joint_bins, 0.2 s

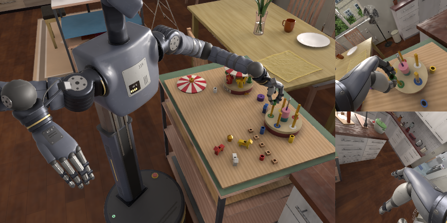R joints 67 124 -35 132 112 -71 20, 304 -408 1329, 0 0 -100, 100 0 0, 96, tips 15 -12 123, 21 106 124, 4 106 125, -13 107 122, -28 104 102. L joints -1 58 0 105 22 -78 81, 491 528 1013, 19 -6 -98, -45 -89 -4, 13, tips 15 -31 124, 23 -58 125, 6 -59 125, -10 -42 56, -22 -41 51. Torso joints 846. Base. Camera 796 -569 1903, -51 54 -67, 76 65 -5

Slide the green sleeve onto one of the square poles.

128 128 128 128 128 128 128 255 128 128 128 128 128 128 128 128 128 128 128 128 128 128 128 128 128 128 128 128 128 128 0 128 128 128 128 128 128 128 128 128 128 128 128 128 128 128 128 128 128 128
